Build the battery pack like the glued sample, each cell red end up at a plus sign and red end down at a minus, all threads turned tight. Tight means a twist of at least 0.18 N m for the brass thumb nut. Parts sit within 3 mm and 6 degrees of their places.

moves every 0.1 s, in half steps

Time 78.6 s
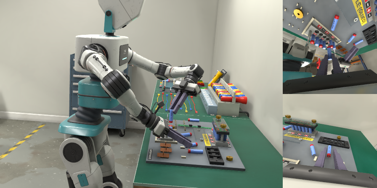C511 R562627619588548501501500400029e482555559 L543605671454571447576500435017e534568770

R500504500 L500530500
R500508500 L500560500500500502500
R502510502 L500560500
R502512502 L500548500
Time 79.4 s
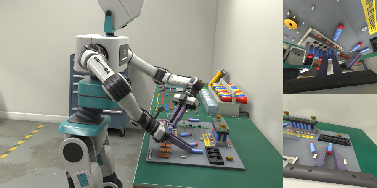C511 R562633619588548501501500400029e483558560 L543622671453570447576501435017e531575768

L500510500
R500502500
R500500500498500500471 L500500500500500500510
L500500500500500500504
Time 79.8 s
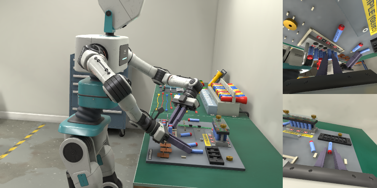C511 R562634620588548501501500400029e483559560 L543623671453570447576501435017e531576768

hold
hold
hold
hold
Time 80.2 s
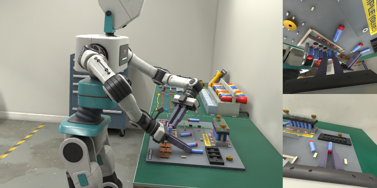C511 R562634620588548501501500400017e484559560 L543623671453570447576501435021e531576768

R502500500502502502500 L500496500
R500496498509510507500 L500476500e506484506
R498488498515516515500 L500460500500502498508
R498474498519520519500 L502468504503506490500
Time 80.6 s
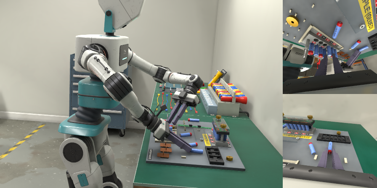C511 R562632619583555497492508401017e484557560 L543618671454571447575500434021e532573769

R496462498522522520500e506464496 L506482506507510481500
R494450502522522520500e506456494 L517486511510514473500
R494442504522522520500e504454494 L527486518512516469500
R492440507522522520500 L540488527512516469500
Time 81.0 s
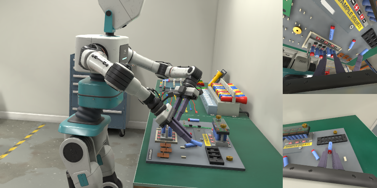C511 R561622620574567495475520405017e485548559 L547615674463582456568492427029e535567769

R491440511522522520500 L549492532512516469500
R489440515522522520500 L555496534512516469500
R487440517522522520500 L557498534512516467500
R484442521522522520500 L557500534512516467500
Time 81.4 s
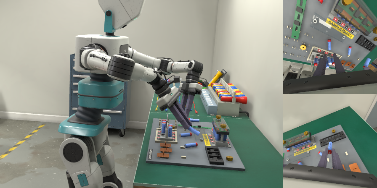C511 R558608623562578495456530415017e486540559 L558613681480592468555483418029e537561769

R482444525522522522500e515462509 L555502534512518469500
R480446530522522522500e517464511 L555504534512518469500
R479448536522522520500e517468511 L557506534512516467500
R475452540522522520500e519472515 L557506534512516467500
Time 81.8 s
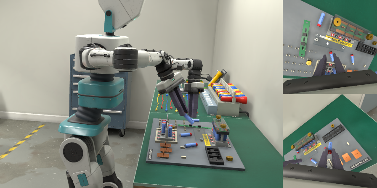C511 R553594630546589501435535432017e490532561 L572615690502598479536479409029e538557771

R473456544522522520500e521472518 L557506534512516469500
R472462550524522520500 L555508532510516469500
R470468554524522522500 L554508530510516467500
R468476559522520520500 L554512530512516467500
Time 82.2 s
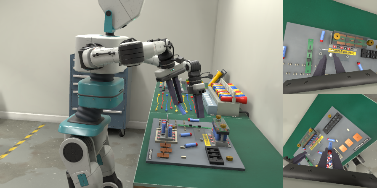C511 R547586642532594510419533451017e495527566 L585616697524596485519480404029e537555774

R467484561522520520500 L554512530512516467500
R467498563522522520500 L554516530512516469500e492498521
R467512563522522520500 L552520528512516469500
R470526556524522520500 L548524526512516467500
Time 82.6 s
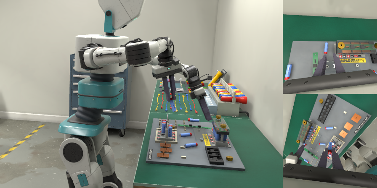C511 R539587656520596521408526470017e500527570 L597620703545589489503486401029e535555778

R474540548524522520500 L542530523512516467500
R481552538524522520500 L533530515510516467500
R486558527524522520500 L523530510510516469500
R491552517522522520500e487538485 L514522505510514471500
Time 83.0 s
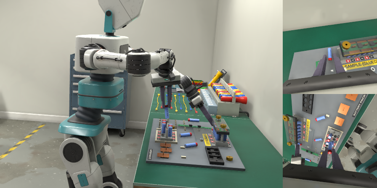C511 R535598663509593536401513491017e501536570 L604627707564576489488496401029e532560782

R493544511522522520500 L508510501508512475500
R495530508521520518500
R498518504517516515500 L500500500502502496500
R500506502509510509500
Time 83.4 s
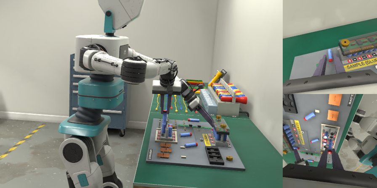C511 R534604665503588548400501506017e497543567 L604628707570570488483500401029e530563783

L500502500
R500500500500500500500
hold
R500506500
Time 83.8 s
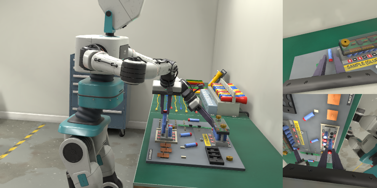C511 R535604665503588548400500506017e497544566 L604628707570571488483500401029e530563783

R498530498502500498500 L500504500
R498554498504500496500 L500510500
R498556498 L500512498
R500546498 L502510500
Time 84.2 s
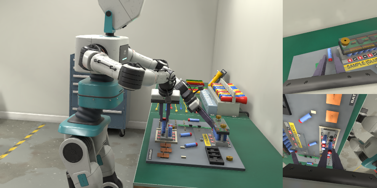C511 R534615665505587550400502506017e495548566 L604630706570571488483500401029e530564782

R500538500 L502514502
R500532500 L500520500e502502494
R500526500 L500522498
R500520500 L500516498
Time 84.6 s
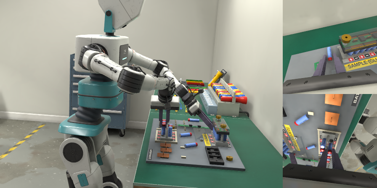C511 R534622665505587549400502506017e495552566 L604634706570571488483500401029e530565781

R500510500 L498510500
L500502500
hold
R500500500500500500510 L500500500500500500471
R500500500500500500504
hold
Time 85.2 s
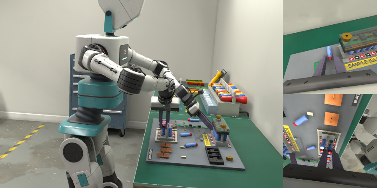C511 R534622665505587549400502506017e495552566 L604635706570571488483500401029e530566781

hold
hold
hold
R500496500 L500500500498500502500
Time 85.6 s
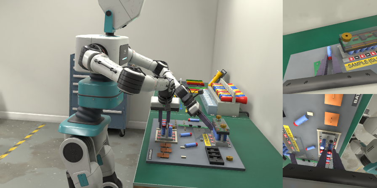C511 R534622665505587549400502506021e495552566 L604635706570570488483500401017e530566781

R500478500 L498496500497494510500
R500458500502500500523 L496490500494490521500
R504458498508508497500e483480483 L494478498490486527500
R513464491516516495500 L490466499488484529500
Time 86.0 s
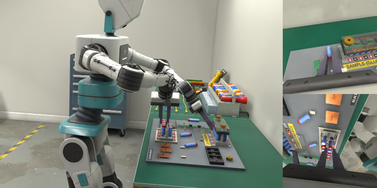C511 R534616665506586551400502507021e494549564 L604633706562577489489495401017e532562780

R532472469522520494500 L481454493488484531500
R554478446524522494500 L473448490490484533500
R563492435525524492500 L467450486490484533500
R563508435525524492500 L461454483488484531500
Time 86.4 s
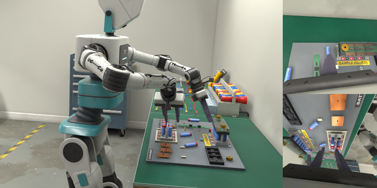C511 R545611654521575563404504526044e480550557 L598621704541590488506484401000e535556779

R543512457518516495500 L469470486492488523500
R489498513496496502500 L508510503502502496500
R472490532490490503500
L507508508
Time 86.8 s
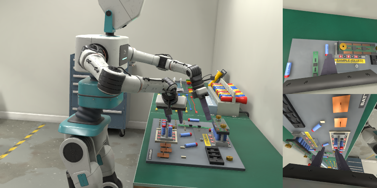C511 R547610653522571566404503529044e478551556 L596620704537592488509483402000e535556778

hold
hold
R526492474510510497500 L504504502505502490529
R550492450522522494500 L508508505510504479500
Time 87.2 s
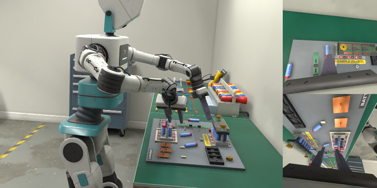C511 R549610651525570567405504532044e477551556 L597620704541591489508484402000e535556778

R554522442525526492500 L511516507512506475500
R548554448525526490500 L513524507512506471500
R537578465525526490500 L511530507514506469500
R523586480521524492500 L508528503514508469500
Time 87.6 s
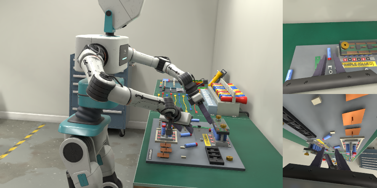C511 R559617640541556572412502548044e469560555 L599624706556582494502492400029e533560779

R509556489514516495500 L506520502512506473500
R504518496 L506510502510504479500
L504502500505504488500
L500502500
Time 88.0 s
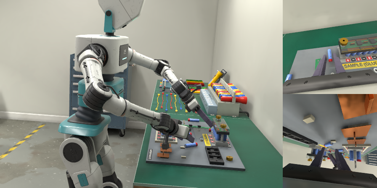C511 R561627638549548573417500556044e467566556 L601628706571571497496501400029e533564778

hold
hold
L502518502500498500500e502502496
L502534502e501508492
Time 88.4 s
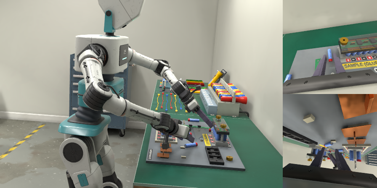C511 R561627638549548572417500556044e467566556 L601629706571570498496500400029e533564778

L502532500
L500522500
hold
hold
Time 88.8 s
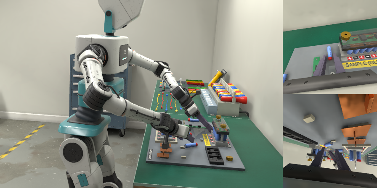C511 R561627638549548572417500556044e467566556 L601634706571570498497501400029e532566777

hold
L500500500500500500471
hold
hold
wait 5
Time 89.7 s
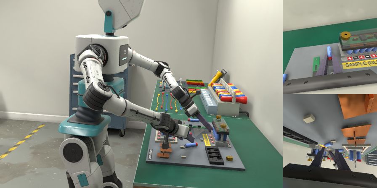C511 R561627638549548573417500556044e467566556 L601634706571570498497500400017e532566777

hold
hold
L498498498494500504500
L498494498487498513500
L496484496481494519500
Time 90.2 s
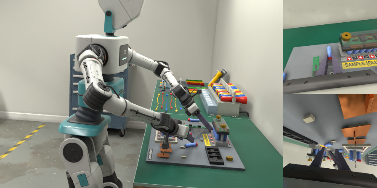C511 R561627638549548573417500556044e467566556 L600634706568573495497496400017e532565778

L494472494478492524500
L487460491476492526500
L481452489476492526500
L475448484476492528500
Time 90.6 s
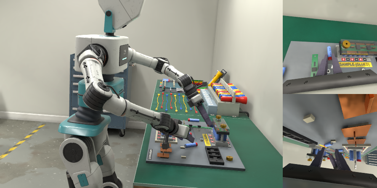C511 R561627639549548573417500556044e467566556 L598626704553583485506478403017e531560783

L469450482476490530500
L462456481478490530500e502476506
L458460479480490530500
L454462475482488531500
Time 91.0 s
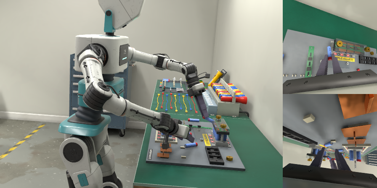C511 R561627639549548573417500556044e467566556 L589615700535590473520465409017e532555785

L450466474482488531500
R500500500 L446472472484490531500
L444474474485490533500
L444476472485490535500
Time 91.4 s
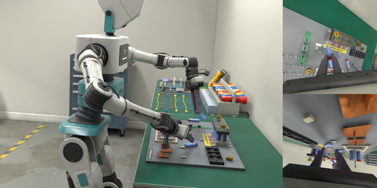C511 R561627639549548573417500556044e467566556 L578608694515592464537461416017e532555784

L444480470487488535500
L442482470491488535500
L442482470490490533500e505498492
L442486470491490535500
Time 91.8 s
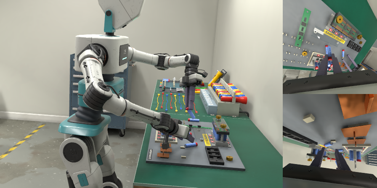C511 R561627639549548572417500556044e467566556 L565604687494590456554466423017e533555782

L442488470491490537500
L440492471493490537500
L440496471495492535500
L444502474497492536500
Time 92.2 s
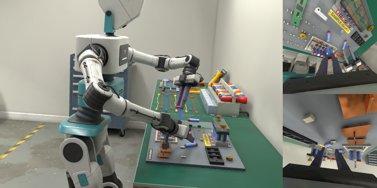C511 R561627639549548572417500556044e467566556 L551602680474583450568479429017e534558779

L454510479497492536500
L469514486497492534500
L483512493498494530500
L492508497500496520500
